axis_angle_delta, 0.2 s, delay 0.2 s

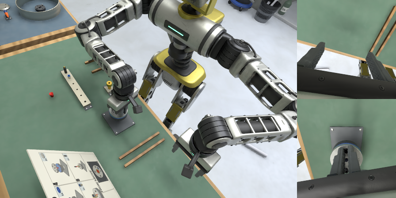R 417 34 102, 0 0 -100, 100 5 0, 8. L 422 331 172, 0 0 -100, -10 -100 0, 90. Base. Camera 699 308 756, -50 -31 -81, -67 73 14

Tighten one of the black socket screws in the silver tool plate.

right rotation: 0.00 0.00 1.00 0.9; gripper: 2.3
